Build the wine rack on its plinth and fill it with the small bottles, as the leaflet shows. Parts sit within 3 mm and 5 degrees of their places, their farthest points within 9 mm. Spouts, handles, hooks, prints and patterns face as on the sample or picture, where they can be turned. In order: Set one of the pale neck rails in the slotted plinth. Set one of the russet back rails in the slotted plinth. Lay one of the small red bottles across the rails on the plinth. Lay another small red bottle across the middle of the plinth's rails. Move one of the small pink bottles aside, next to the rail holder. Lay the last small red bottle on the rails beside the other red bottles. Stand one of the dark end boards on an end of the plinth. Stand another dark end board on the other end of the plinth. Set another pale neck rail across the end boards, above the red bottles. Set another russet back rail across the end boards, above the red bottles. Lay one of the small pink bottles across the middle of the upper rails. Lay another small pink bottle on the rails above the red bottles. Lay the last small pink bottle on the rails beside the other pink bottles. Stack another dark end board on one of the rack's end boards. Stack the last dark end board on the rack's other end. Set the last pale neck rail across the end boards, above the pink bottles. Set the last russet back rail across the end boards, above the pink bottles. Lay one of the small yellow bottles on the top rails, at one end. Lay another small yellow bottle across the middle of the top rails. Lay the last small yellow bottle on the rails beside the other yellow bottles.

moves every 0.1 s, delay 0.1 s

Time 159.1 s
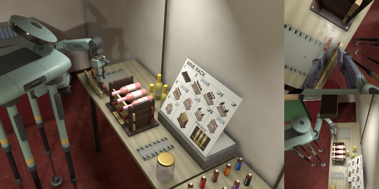C537 R436773660510599489447496415035e350743693

B486480500
B492488500
hold
hold
hold
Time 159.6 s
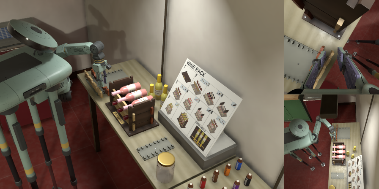C537 R439773651510599489447496415035e352743686

hold
hold
hold
R494501505499503500500e490498496
R488502511498507500500e480497492
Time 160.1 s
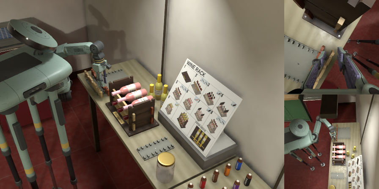C537 R439773651510599489447496416035e351743685

R483504519498510500500e475503491
R480506527498513499500e471504488
R478508535499517497500e466503484
R477509537500519496500e467502483
R478511534500519496500e473505485
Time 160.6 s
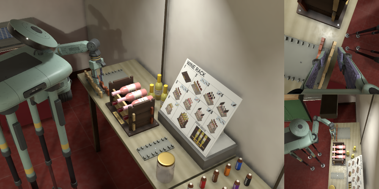C537 R428776665510598483428496431035e335744678

R480513528501517497500e478504487
R486514520501513498500e484499489
R491512513501509499500e489500493
R496508506
R499503501501501500500
